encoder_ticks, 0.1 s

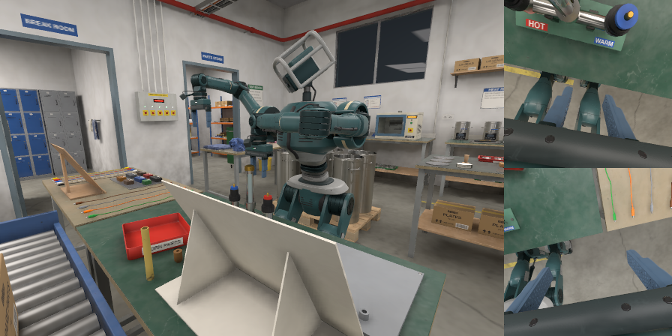R joints 24 131 -11 111 131 -92 9, 285 -437 363, 0 0 -100, 0 -100 0, 110. L joints 93 4 -88 114 -87 90 -71, 280 -59 171, 0 -1 -100, 0 -100 1, 46. Torso joints 371. Base. Camera 984 591 395, -70 -68 -20, -70 72 -2
2321,3533,1920,3308,3533,1000,2147,110,3108,2097,1043,3340,1063,3073,1244,46,371,0,0,2048

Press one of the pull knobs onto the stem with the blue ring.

2321,3533,1921,3309,3533,1001,2147,110,3088,2181,1020,3456,1039,3058,1275,46,371,0,0,2048
